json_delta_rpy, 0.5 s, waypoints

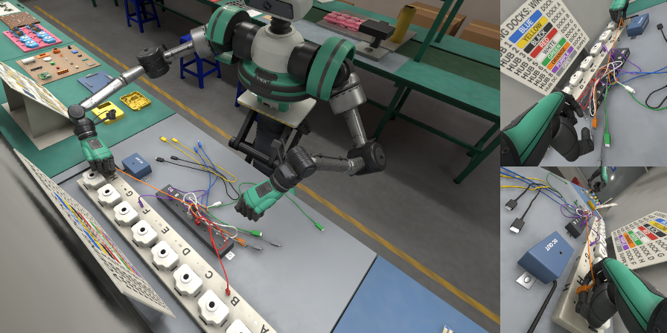R 601 -316 36, 23 12 -97, 12 98 16, 2, tips 17 34 106, 18 57 110, 6 45 63, -11 42 56, -22 42 51. L 481 220 128, 1 0 -100, -81 59 0, 12, tips 17 -28 106, 18 -66 108, 7 -44 75, -10 -40 66, -22 -39 60. Base. Camera 860 415 796, -58 -34 -74, -56 83 6

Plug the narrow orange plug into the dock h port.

{"right": {"position": {"x": 0.2, "y": 0.0, "z": -5.4}, "grip": 0.00, "thumb": {"thumb_x": 1.0, "thumb_y": -2.0, "thumb_z": 0.0}, "index": {"index_x": 0.1, "index_y": 5.0, "index_z": -3.0}, "middle": {"middle_x": 0.0, "middle_y": -0.3, "middle_z": 6.2}, "ring": {"ring_x": 1.0, "ring_y": -1.8, "ring_z": 8.2}, "little": {"little_x": 0.0, "little_y": -1.0, "little_z": 4.0}}, "left": {"position": {"x": 7.6, "y": 10.1, "z": -15.5}, "rotation": {"roll": 0.5, "pitch": 0.4, "yaw": 8.4}, "grip": 0.09, "thumb": {"thumb_x": 0.0, "thumb_y": -1.2, "thumb_z": 0.0}, "index": {"index_x": 0.0, "index_y": 1.5, "index_z": 0.0}, "middle": {"middle_x": -1.0, "middle_y": 0.0, "middle_z": -0.2}, "ring": {"ring_x": 0.0, "ring_y": 0.0, "ring_z": 1.0}, "little": {"little_x": 1.0, "little_y": 0.0, "little_z": 0.0}}, "base": {"forward": 0.3, "left": 0.1, "turn_left": 0.0}}
